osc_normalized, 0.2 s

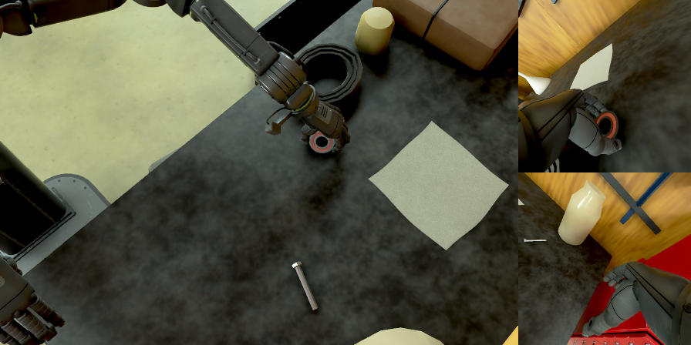R 479 49 297, 0 0 -100, 100 0 0, 73, tips 13 -4 105, 18 82 105, 3 82 105, -10 83 102, -24 83 88. L 501 590 12, 0 0 -100, -87 -50 1, 44, tips 14 -11 105, 17 -68 105, 3 -68 105, -11 -62 102, -23 -62 92. Camera 748 170 919, -29 28 -91, 70 72 0

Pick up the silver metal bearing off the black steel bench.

[-0.001, 0.004, -0.002, 0.012, -0.002, 0.007, -0.81, 0.000, 0.000, 0.000, 0.000, 0.000, 0.000, 0.000, 0.000, 0.000, 0.000, 0.000, 0.000, 0.000, 0.000, 0.000, -0.003, -0.003, 0.017, 0.000, 0.000, 0.000, 0.26, -0.001, -0.007, 0.000, 0.000, 0.000, 0.000, 0.000, 0.000, 0.000, 0.000, 0.000, 0.000, 0.000, 0.000, 0.000]
